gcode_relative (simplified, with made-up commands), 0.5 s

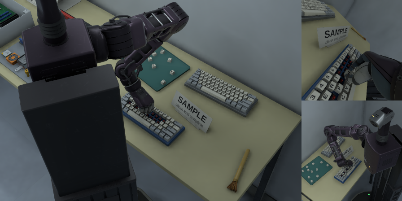R 154 -268 55, 0 0 -100, -86 -50 0, 5, tips 14 27 104, 13 50 105, 6 38 54, -8 35 48, -18 35 44. Base. Camera -781 -10 1260, 62 -18 -76, -31 -95 -2

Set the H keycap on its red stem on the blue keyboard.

G91 G1 X0.6 Y-1.3 Z-10.0 A0.0 B0.0 C-0.9 S0.0
